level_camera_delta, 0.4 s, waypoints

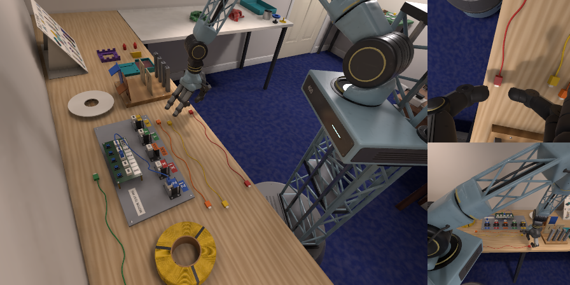R -18 697 919, 1 100 0, -73 0 -68, 31, tips 0 -28 158, 30 124 158, 0 26 160, -30 124 157. Base. Camera 762, 9 72 69, 99 -12 0

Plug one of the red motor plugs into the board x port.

R499564498501499500499t500500500i500500500m500501499r500499501 B500500500
